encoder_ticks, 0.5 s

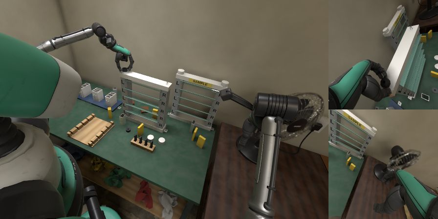R joints 75 31 -34 91 50 -97 18, 599 -174 361, 1 -2 -100, 96 27 0, 66, tips 15 6 125, 23 87 126, 6 87 126, -10 40 66, -21 39 60. L joints 46 95 -23 96 96 -68 0, 477 499 345, 1 0 -100, -100 6 -1, 35, tips 16 -22 125, 24 -71 126, 6 -72 126, -10 -40 60, -21 -40 55. Torso joints 253. Base. Camera 159 -281 721, 50 61 -62, 82 -57 10
2900,2404,1656,3086,2611,940,2255,66,15,6,125,23,87,126,6,87,126,-10,40,66,-21,39,60,2571,3130,1783,3138,3135,1273,2050,35,16,-22,125,24,-71,126,6,-72,126,-10,-40,60,-21,-40,55,253,0,0,2048

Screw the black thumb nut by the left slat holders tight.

2900,2405,1657,3088,2612,940,2255,65,15,7,125,24,87,126,6,87,126,-10,40,65,-21,39,60,2526,3095,1855,3237,2863,1153,2517,34,15,-22,125,24,-71,126,6,-72,125,-10,-40,65,-22,-40,59,253,0,0,2048
